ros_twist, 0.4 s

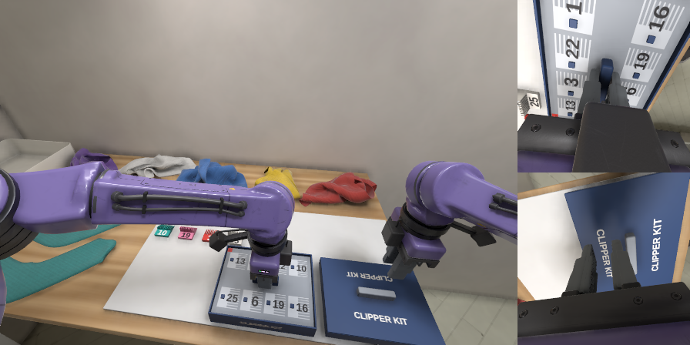R 380 -300 92, 0 0 -100, -98 20 0, 23. L 391 -37 57, 0 0 -100, -98 19 0, 13. Base. Camera 138 -6 521, 80 -5 -59, -6 -100 0

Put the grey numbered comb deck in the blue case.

right_twist: {linear: {x: 0.000, y: 0.000, z: 0.000}, angular: {x: 0.00, y: 0.00, z: 0.00}}
right_gripper: {position: 0.023}
left_twist: {linear: {x: 0.001, y: 0.000, z: 0.000}, angular: {x: -0.01, y: 0.02, z: 0.00}}
left_gripper: {position: 0.009}
cmd_vel: {linear: {x: 0.000, y: 0.000}, angular: {z: 0.000}}
